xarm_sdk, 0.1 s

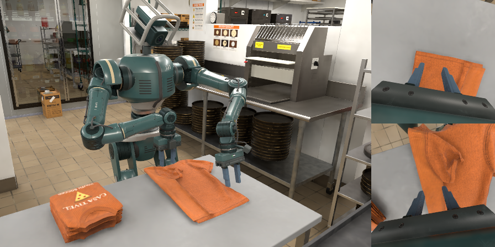R 328 -64 105, 0 0 -100, -1 100 0, 44. L 589 80 93, 29 1 -96, 1 -100 0, 44. Base. Camera 1332 -654 675, -78 53 -32, 56 83 2
right.set_servo_cartesian([327.7, -63.6, 105.1, -179.8, 0.0, -179.4])
right.set_gripper_position(343)
left.set_servo_cartesian([588.8, 79.9, 92.9, -179.8, -16.6, 0.4])
left.set_gripper_position(340)
base.move(0.0, 0.0, 0.0)

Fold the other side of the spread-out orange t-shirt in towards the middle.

right.set_servo_cartesian([327.4, -63.3, 105.3, -179.8, 0.0, -179.4])
left.set_servo_cartesian([588.4, 80.3, 93.2, -179.8, -16.6, 0.4])
base.move(-0.5, 8.0, -0.1)
